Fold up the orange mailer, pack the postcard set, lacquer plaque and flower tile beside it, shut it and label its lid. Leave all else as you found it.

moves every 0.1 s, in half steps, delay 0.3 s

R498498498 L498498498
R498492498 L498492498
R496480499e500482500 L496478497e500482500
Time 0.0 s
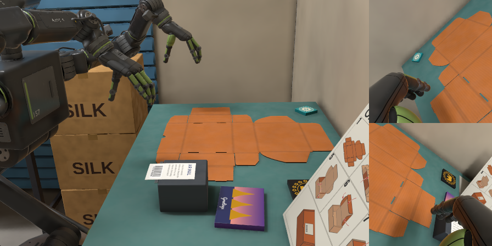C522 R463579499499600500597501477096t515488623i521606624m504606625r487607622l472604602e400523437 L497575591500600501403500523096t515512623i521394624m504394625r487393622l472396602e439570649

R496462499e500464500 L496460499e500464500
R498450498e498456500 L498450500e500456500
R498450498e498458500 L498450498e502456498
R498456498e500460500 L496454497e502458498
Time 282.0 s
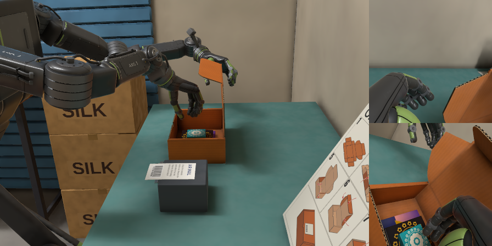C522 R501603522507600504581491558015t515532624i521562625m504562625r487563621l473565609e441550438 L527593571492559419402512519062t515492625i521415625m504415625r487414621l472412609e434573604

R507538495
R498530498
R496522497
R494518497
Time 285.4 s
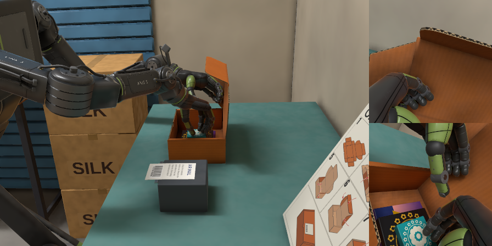C522 R506614521508600505580491559014t515532625i521562625m504562625r487563621l473565609e440555442 L517596537533559426406511467062t515492625i521415625m504415625r487414621l472412609e412598590

hold
hold
Lm500498500
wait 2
L474500528500504500500
Rt501493502 L448500555500506500500
L443498572500510500500
L452498576500514500500m500501500
L466496581500518500500
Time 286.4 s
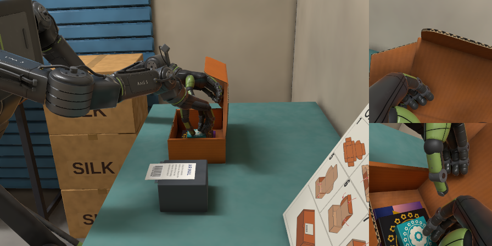C522 R506614521508600505580491559015t516532624i521562625m504562625r487563621l473565609e440555442 L514596541532559426406511469063t515492625i521415625m504414625r487414621l472412609e407598597

L480494582500522500500e482448582
Rt501492501 L500492582502530500500e508446563
L518490577502538500500
L537484560500542498500
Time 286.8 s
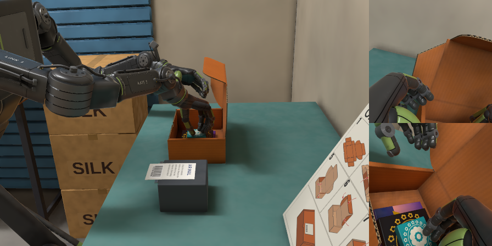C522 R506614521508600505580491559015t515532624i521562625m504562625r487563621l473565609e440555442 L504596558523559422403511480062t515492625i521415625m504414625r487414621l472412609e399589615

Rt501492502 L549484540500542498500
L546486513500534498500
Rt501493502 L532496480500518500500
L523508458
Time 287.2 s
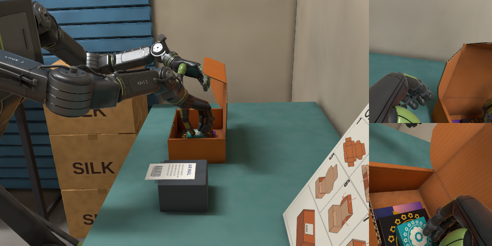C522 R506614522508600505580491559016t515531624i521562625m504562625r487563621l473565609e440555442 L509594573501559419401511507062t515492625i521415625m504414625r487414621l472412609e413580617

L522512451
Rt501493502 L518508461
L508502479
hold
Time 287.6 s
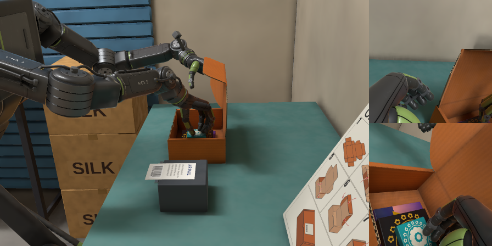C522 R506614521508600505580491559015t515532624i521562625m504562625r487563621l473565609e440555442 L516594568491559420403511520062t515492625i521415625m504414625r487414621l472412609e423579610

hold
hold
L476502487500488500500
L454504473500476500500
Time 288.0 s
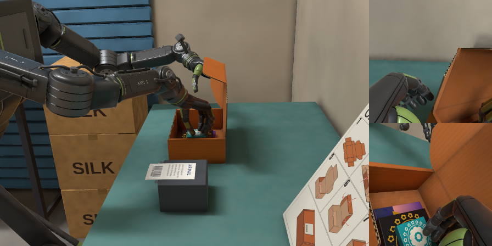C522 R506614521508600505580491559015t515532624i521562625m504562625r487563621l473565609e440555442 L517595565491559420403511519062t515492625i521415625m504414625r487414621l472412609e424579609

L453500460500472500500
L467496451500474500500
L481496441500474500500
L490496439498474500500
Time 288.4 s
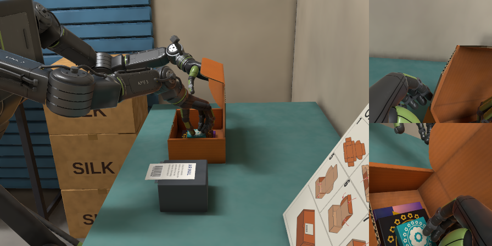C522 R506614522508600505580491559015t515531624i521562625m504562625r487563621l473565609e440555442 L512596562501559420401511508063t515492625i521414625m504414625r487414621l472412609e413584614

L498496438498478500500i501501501
Rt502492502 L507496442498482500500
L520496449500482502500i502501501
L529496455500482502500
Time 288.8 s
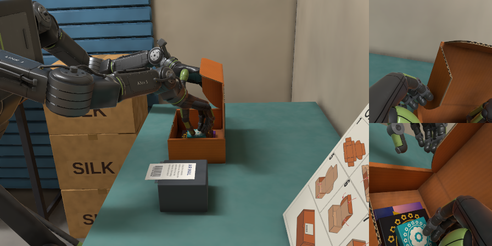C522 R506614522508600505580491559015t515532624i521562625m504562625r487563621l473565609e440555442 L509595550517559421402512487063t515492625i520414625m504414625r487414621l472412609e408589611

L538500461500482500500
L541502469500484500500
L526502481502490500500i501499499
Rt501492501 L509500494i500498499
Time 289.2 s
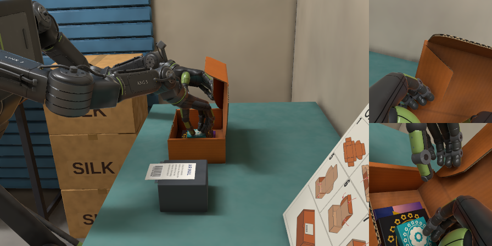C522 R506614521508600505580491559015t515532625i521562625m504562625r487563621l473565609e440555442 L514594540528558424404512474062t515492625i521416626m504414625r487414621l472412609e412595599

hold
Li499499500
hold
Lm500498500
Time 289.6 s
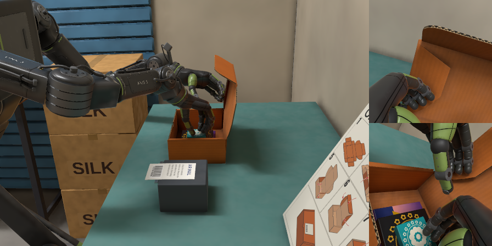C522 R506614521508600505580491559015t515532624i521562625m504562625r487563621l473565609e440555442 L519595537533559426406512468062t515492625i522415625m504415625r487414621l472412609e414596594

hold
hold
Li499498500
Lm500498501
Lm500497501
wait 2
R474480499t501478501i500513500m500513500r500510500l500511500 L482500511500506500500t500490500i501512500m500512500r500512500l500512500
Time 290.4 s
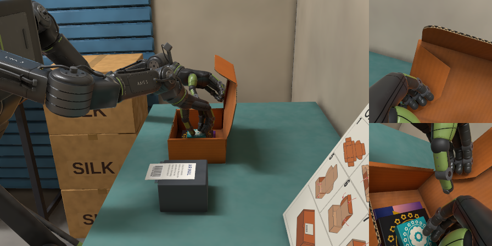C522 R506614521508600505580491559015t515532624i521562625m504562625r487563621l473565609e440555442 L519595537533559426406512468062t515492625i520414625m504415626r487414621l472412609e414596594

R451444499502502500500t501464499i500523500m500522500r501518501l499523500e499474463 L464500526500512500500
R445422487507506497500t500474498 L453496532500514500500t500490499i500512500m500513499r500512500l500510499
R443430466511512498500t499494499i500511500m500511500r500512500l500511499 L453494534500514500500t500490499i500512500m500513499r500512500l500511500
R444446442519518498500t499506500r499507499 L463492556500516500500t500490500i500511500m500511500r500511500l500511500
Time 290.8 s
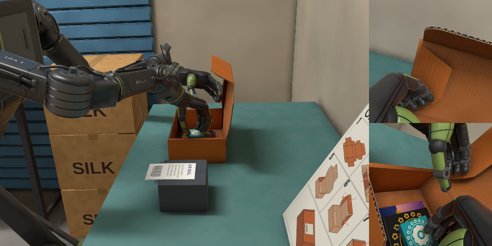C522 R501609521507600505581491558048t516511625i521574626m504574626r487573622l472577610e440553438 L515595540530559425405512472046t515485625i521424625m504423626r487423622l472422610e411595599

R450460423527522497500m500502500 L476486583500516500500t500491500i500506500m500505500r500505500l500505500
R463472409533524498500t500504500r500502500 L482472590500510500500t500499500r500503500l500503500
R476478404537524499500 L480464580502506498500t501490497i500508498m500505498r500502500
R488482396538524501500e416510408 L461482541523516488500t500498500i500502500m500501500
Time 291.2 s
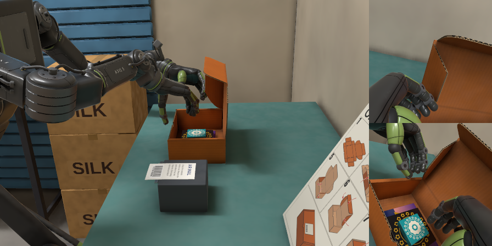C522 R489596509512597520588480543063t515507624i521585626m504585626r487585621l472588609e432553420 L507593556520559422402512483021t515473624i521437625m504436625r487435622l472434609e405588615

R500486394540522504500 L443506501545530476500t501488497i500506498m500503499
R517490403540520506500 L443514466556538474500t499501501i500497501m500499501
R533494417535516509500 L454514446557540479500t500496500i500501500m500502500
R557496438526508511500 L470512425558542485500t499506502i500497501m500499501
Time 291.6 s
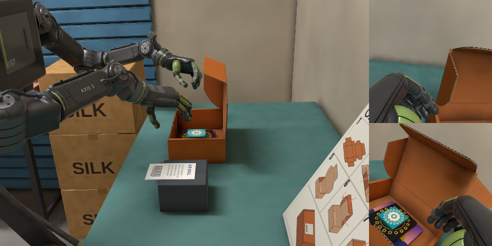C522 R488593490516589542593472523062t515508624i521585626m504585626r488586622l472588609e414556400 L499591563517570431403522498012t516467623i521441625m504438625r487437622l472435609e399579626

R578498454520504512500 L483510411557542489500t500503501i500498500
R586498466516502511500e546480527 L497506410551538492500
R583498471514500513500e541512539 L505504413542534494500
R583498473514498513500e545534554 L514508417535530497500
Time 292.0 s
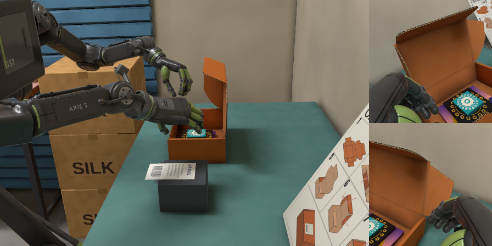C522 R500592477513580559597477510062t515508624i521585626m504585626r488586622l472588609e412552396 L492595549510592463412526539014t515468624i521439625m504438625r487437622l472435609e409576624

R585500474514498513500 L524512421531526498500
R565500492512498511500 L533522437523520498500
R524504525 L536534460512512500500
R495510546 L537544479504506501500
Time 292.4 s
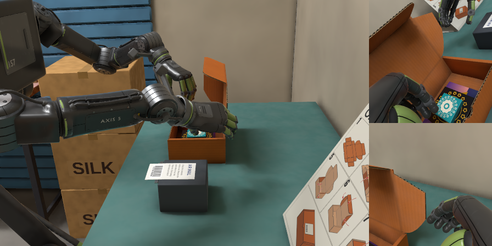C522 R519592471505574567599486509062t515508624i521585626m504585626r488586622l472588609e422556408 L496598532507599488424513564015t515469624i521438625m504438626r487437622l472435609e427577608

R486508552 L536548491500502498500
R488506542 L527548497
R494502521 L512544500
L502534500
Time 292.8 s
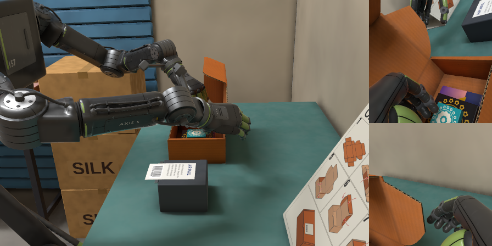C522 R521594480503572569599488509062t515508624i521585626m504585626r488586622l472588609e426558413 L505609526506600494429508570016t515469624i521438625m504438626r487437622l472435609e433578599

L500526502
R498496500 L498518502
hold
hold
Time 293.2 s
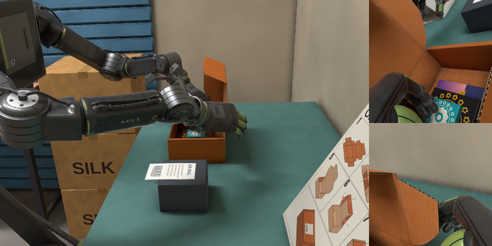C522 R521594481503572569599487509062t515508624i521585626m504585626r488586622l472588609e426558414 L506614526507600494429510570015t516468624i521438625m504438626r487437622l472435609e432580597

Lt499501501
hold
hold
hold
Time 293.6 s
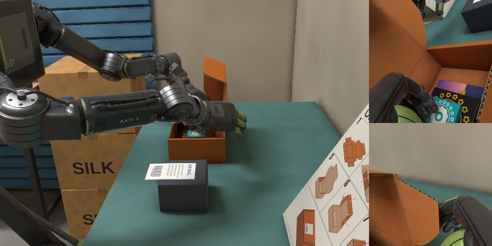C522 R521594481503572569599487509062t515508624i521585626m504585626r488586622l472588609e426558414 L506615526507600494429509570015t516468624i521438625m504438626r487437622l472435609e432580597

R500500502
hold
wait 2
R465498499500504500500
R431498501500510500500e459474437
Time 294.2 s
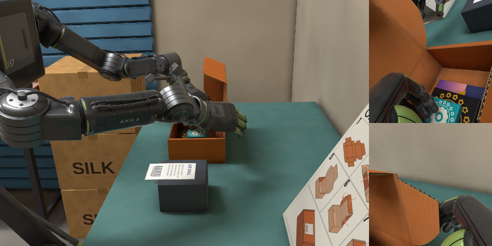C522 R521594481503572569599487509062t515508624i521585626m504585626r488586622l472588609e427558414 L506614526507600494429509570015t515468624i521438625m504438626r487437622l472435609e432580597

R426498512500514500500 L496518501
R441500529502514500500 Lt498501500
R459502545502518502500
R472498558500522502500i501495500
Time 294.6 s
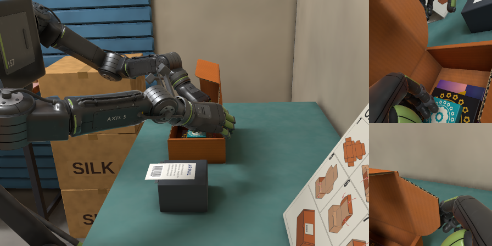C522 R511594482508573568599487502064t515508624i521588625m504586626r488586622l472588609e420554405 L506614526507600494429509570015t515468624i521438625m504438626r487437622l472435609e432580597

R487494565500526500500i502494500
R498494565502528498500
R508496563502524498500i502495500
R515496558500520500500 Lt499501501
